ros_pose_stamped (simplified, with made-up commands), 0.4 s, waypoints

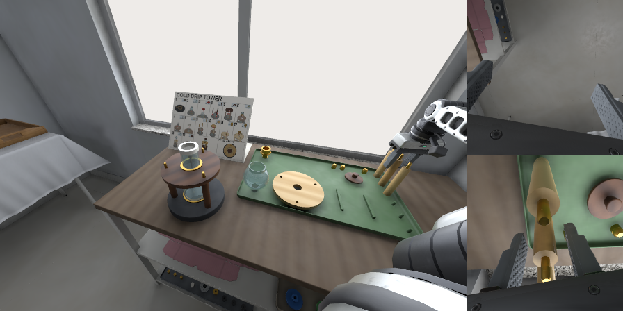R 213 -788 106, 11 -9 -99, 62 79 0, 42. L 308 274 471, 0 -1 -100, -34 94 -1, 110. Base. Head -31 35. Camera 116 -45 465, 71 -42 -57, -51 -86 0
right_pose: {position: {x: 0.2134, y: -0.7876, z: 0.1060}, orientation: {x: 0.326, y: 0.943, z: -0.024, w: 0.067}}
right_gripper: {position: 0.0417}
left_pose: {position: {x: 0.3076, y: 0.2741, z: 0.4709}, orientation: {x: -0.172, y: 0.985, z: -0.004, w: 0.001}}
left_gripper: {position: 0.1100}
base: {forward: 0.0000, left: 0.0000, turn_left: 0.000}
head: {pan: -0.536, tilt: 0.603}

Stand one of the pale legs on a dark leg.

right_pose: {position: {x: 0.2133, y: -0.7878, z: 0.1042}, orientation: {x: 0.326, y: 0.943, z: -0.024, w: 0.067}}
right_gripper: {position: 0.0097}
left_pose: {position: {x: 0.3074, y: 0.2742, z: 0.4709}, orientation: {x: -0.172, y: 0.985, z: -0.003, w: 0.001}}
base: {forward: 0.0000, left: 0.0001, turn_left: 0.000}
